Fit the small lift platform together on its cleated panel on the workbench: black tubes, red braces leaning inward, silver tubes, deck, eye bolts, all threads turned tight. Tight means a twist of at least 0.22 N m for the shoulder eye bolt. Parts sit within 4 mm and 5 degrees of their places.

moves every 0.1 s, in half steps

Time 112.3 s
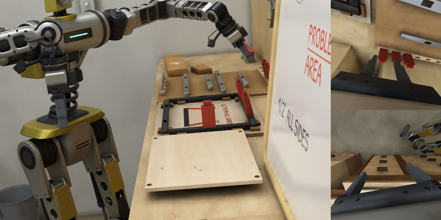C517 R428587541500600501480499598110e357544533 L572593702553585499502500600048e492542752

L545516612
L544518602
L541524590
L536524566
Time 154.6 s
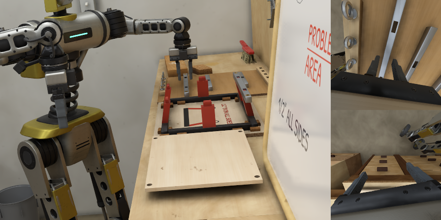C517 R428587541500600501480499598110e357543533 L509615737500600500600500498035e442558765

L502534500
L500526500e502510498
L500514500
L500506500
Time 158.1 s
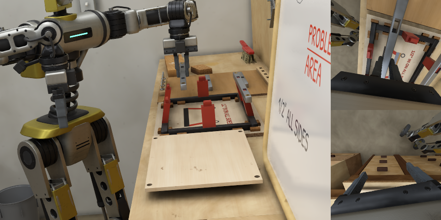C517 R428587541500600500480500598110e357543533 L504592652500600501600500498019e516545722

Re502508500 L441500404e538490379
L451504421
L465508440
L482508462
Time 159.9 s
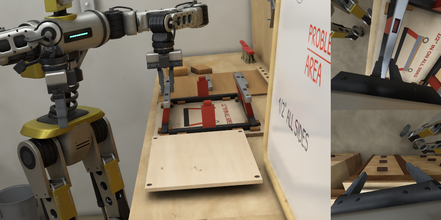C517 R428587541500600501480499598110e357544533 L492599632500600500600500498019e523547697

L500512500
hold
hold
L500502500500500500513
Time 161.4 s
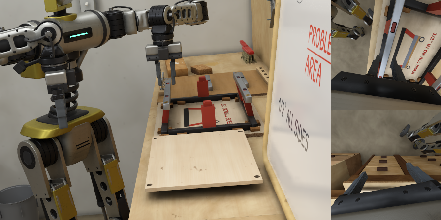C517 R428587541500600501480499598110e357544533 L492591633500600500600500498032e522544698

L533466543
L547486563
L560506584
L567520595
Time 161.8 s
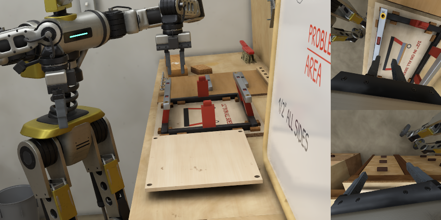C517 R428587541500600501480499598110e357544533 L502587646500600499600500498032e519544715

L570524601
L572524600502500500503
L572524598
L572526598
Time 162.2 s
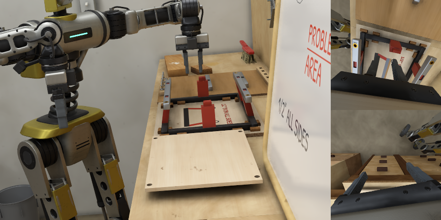C517 R428587541500600501480499598110e357544533 L517593668499600500600501498035e506547738

L572526600500500498500
L574524600
L574524598
L572526598
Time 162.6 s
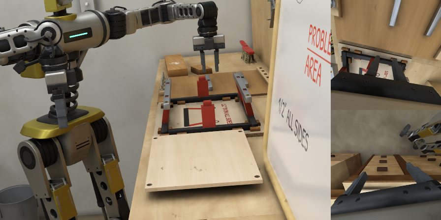C517 R428587541500600501480499598110e357544533 L533598689500600500600500498035e494546750

L572526598e474502521
L572524598e483504514
L574524598e495502507
L572524598e504500500
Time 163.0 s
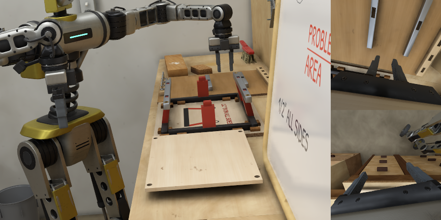C517 R428587541500600501480499598110e357544533 L549604711500600500600500498035e490546753

L571526596e513502492
L567526591e520504486
L557526574
L542526554
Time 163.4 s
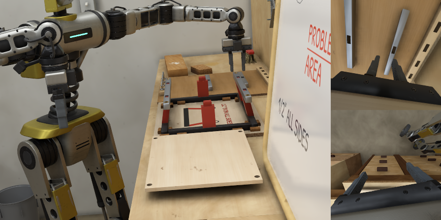C517 R428587541500600501480499598110e357544533 L563609731500600500600500498035e494547750

L527520529
L514514513
L504508504
hold
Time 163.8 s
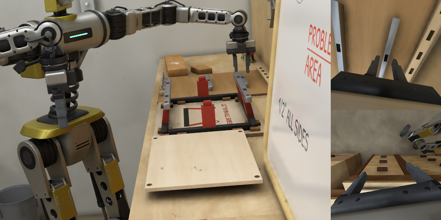C517 R428587541500600501480499598110e357544533 L566613736500600500600500498035e496548748

hold
hold
hold
L502510500
L502522498
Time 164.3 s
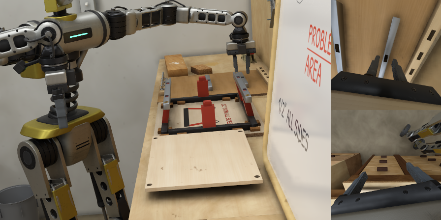C517 R428587541500600501480499598110e357544533 L566614736500600500600500498035e496548748

L502532498
L500534498
L500526500
L500514500
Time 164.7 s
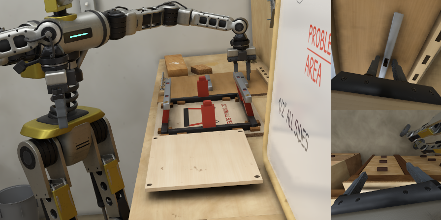C517 R428587541500600501480499598110e357544533 L567620735500600500600500498035e497548747

L500506500
hold
hold
L500500500500500500465
hold
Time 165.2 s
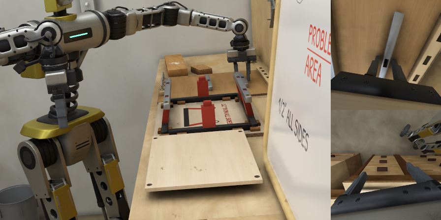C517 R428587541500600501480499598110e357544533 L567621735500600500600500498021e497548747

hold
hold
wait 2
L500494500
L500484500
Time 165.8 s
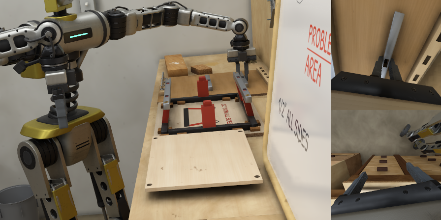C517 R428587541500600501480499598110e357544533 L567620735500600500600500498019e497548747

L500466500
L500452500
L500436500
L500424498
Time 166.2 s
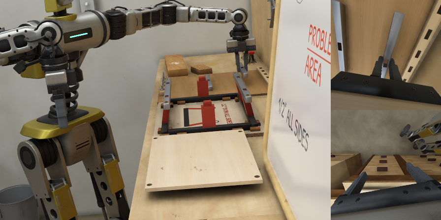C517 R428587541500600501480499598110e357544533 L567608735500600500600500498019e496547748

L497424490500498500500
L494432479500494502500
L487446457500486502500
L480462432500480500500
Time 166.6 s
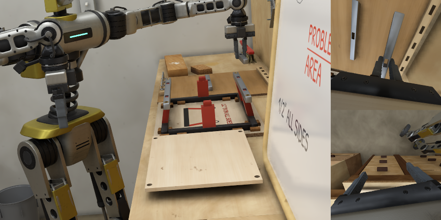C517 R428587541500600500480499598110e357544533 L565595728500600500600500505019e496547749

L471480409500472500500
L466490393498466500500
L463496385498464500500
L463496384498464500500
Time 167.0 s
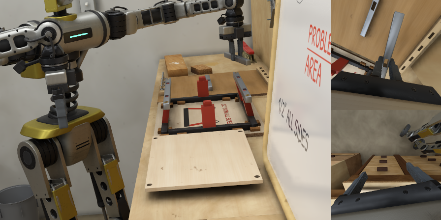C517 R428587541500600501480499598110e357544533 L557593705500600500595500530019e498547747

L463498384498464500500
Re500500502 L463498384498462500500e534496464
L463496384498462500500e539494457
Re500498502 L463494384498464500500e542494449
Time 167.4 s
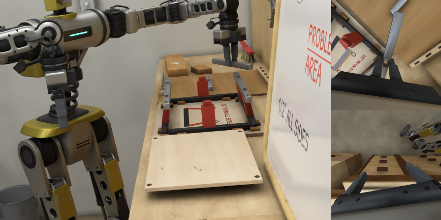C517 R428587541500600500480499598110e357543533 L549592680501600499584500555019e505546739

L463496385500464500500e544500441
L465496385500462500500e543500433
L463496384498462500500e543496423
L463496384498462500500e539492419
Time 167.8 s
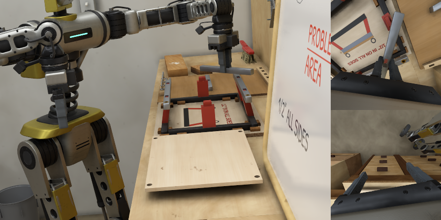C517 R428587541500600500480499598110e357544533 L541592654501600499566500575019e515546725

L463496385498464498500
L465496385500464498500
L464496383498462500500
L463496384498462500500
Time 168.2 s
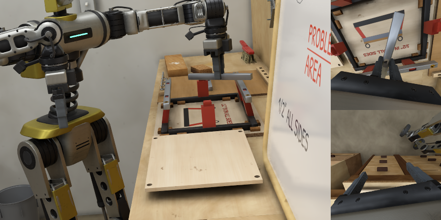C517 R428587541500600500480500598110e357544533 L533591629502600499542500591019e522545703

L463496385500464498500
L463496387500464498500e499492387
L463498389498464498500e490490394
L466500395498466498500e482492395
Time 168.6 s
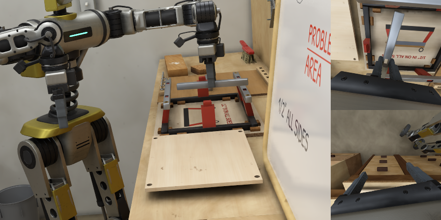C517 R428587541500600500480499598110e357544533 L525591605503600500516499599019e522543679

L472504413498472500500e480498412
L480506434498480500500
L489510461498488498500
L494510483500494498500
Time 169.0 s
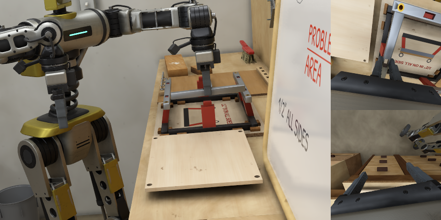C517 R428587541500600501480499598110e357543533 L521593592503600500503500600019e518544665

L497504494500498500500
hold
hold
L500502500
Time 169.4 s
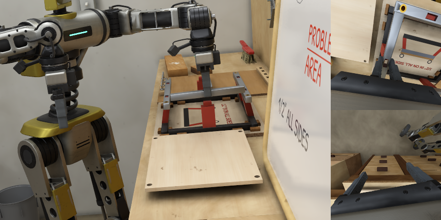C517 R428587541500600501480499598110e357543533 L521593592503600500502500600019e517544664

L500504500
L500506502
L498508502
hold
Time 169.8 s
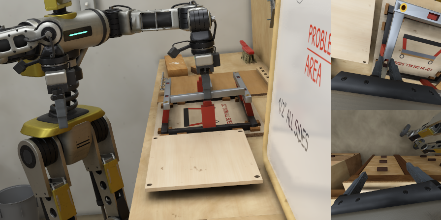C517 R428587541500600501480499598110e357543533 L521595592503600500503500600019e518545664

L498502500
L496502500
L496502500500500502500
L498502500500500504500
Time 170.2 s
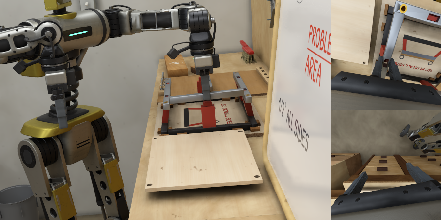C517 R428587541500600501480499598110e357543533 L520596592502600500502500600019e518545664

L500502500500500504500
L500502500500500504500
L500502500
L500504500
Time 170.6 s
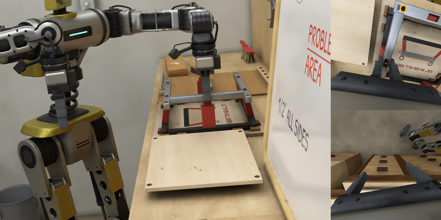C517 R428587541500600501480499598110e357543533 L520596592500600500502500600019e518546664

L500508500
L500512500
L500514500
L500514500
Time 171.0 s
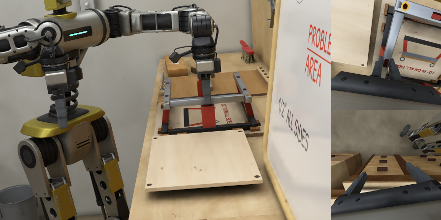C517 R428587541500600501480499598110e357543533 L520599592500600500502500600019e518547664

L500512500
hold
hold
L500502500500500500513
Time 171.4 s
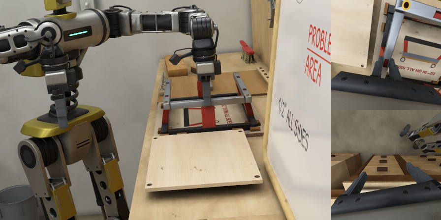C517 R428587541500600501480499598110e357543533 L520600592500600500503500600019e518548664

hold
hold
hold
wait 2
L500494500
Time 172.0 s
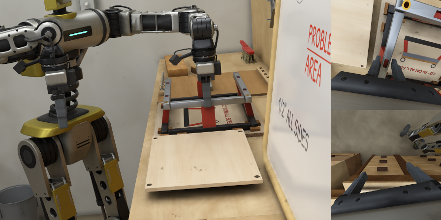C517 R428587541500600501480499598110e357543533 L520600592500600500502500600032e518548664

L500484500
L500470500
L500456502
L501448510500504500500
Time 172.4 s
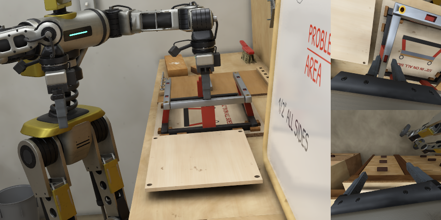C517 R428587541500600501480499598110e357543533 L520593592500600500503500600032e518545664

L503446524500508500500
L504460550500514502500
L506476574500522502500e520488572
L509496598500530500500e521494598
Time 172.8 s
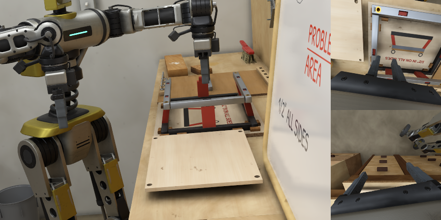C517 R428587541500600501480499598110e357543533 L522585605500600500516500599032e521542674

L509508614500536500500
L510512620500538500500
L510512622500538500503
L510514622502538502500
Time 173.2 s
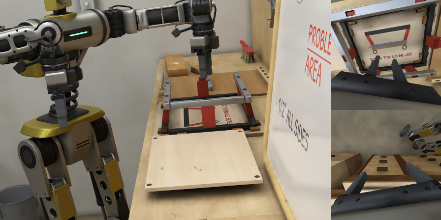C517 R428587541500600501480499598110e357543533 L523588631500600499543501590035e522544699

L510516622502538502500
L510514622502538500500
L510514622502538500500
L510512622500538500500
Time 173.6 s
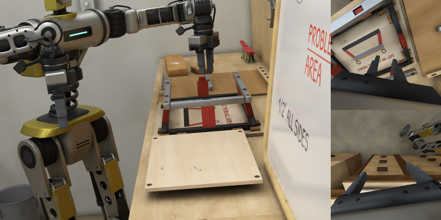C517 R428587541500600501480499598110e357543533 L526591657500600500567500574035e515546725

L510514620500538502500
L510514620502538502500
L510514622502538500500
L512512621500538500500
